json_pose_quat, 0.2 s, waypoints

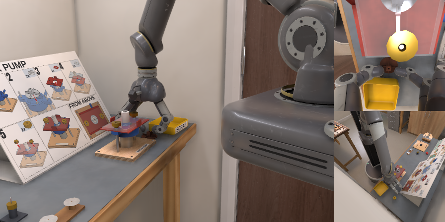R 600 -69 839, 0 1 -100, 95 30 0, 25, tips 0 -25 158, 30 123 158, 0 23 160, -30 124 157. Base. Camera -167 600 1192, 69 -67 -27, -70 -71 -1
{"arm": {"position": [0.600, -0.069, 0.839], "rotation": [0.002, -0.592, -0.806, -0.003], "gripper": 0.025, "thumb": [0.000, -0.025, 0.158], "index": [0.030, 0.123, 0.158], "middle": [0.000, 0.023, 0.160], "ring": [-0.030, 0.124, 0.157]}, "base": [0.000, 0.000, 0.000]}

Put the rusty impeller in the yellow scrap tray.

{"arm": {"gripper": 0.015, "thumb": [0.000, -0.020, 0.158], "index": [0.030, 0.124, 0.157], "middle": [0.000, 0.018, 0.160]}}
